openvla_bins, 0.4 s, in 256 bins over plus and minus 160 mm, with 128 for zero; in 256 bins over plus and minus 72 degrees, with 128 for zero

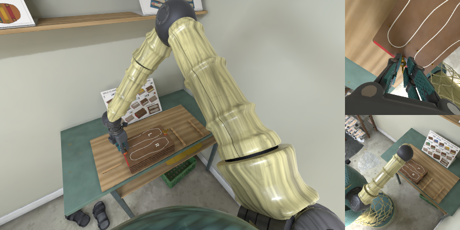R -284 189 819, 0 74 67, 82 38 -42, 16. Base. Camera 844, 0 -74 -67

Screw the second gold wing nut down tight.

128 128 129 129 161 158 35 128 128 128
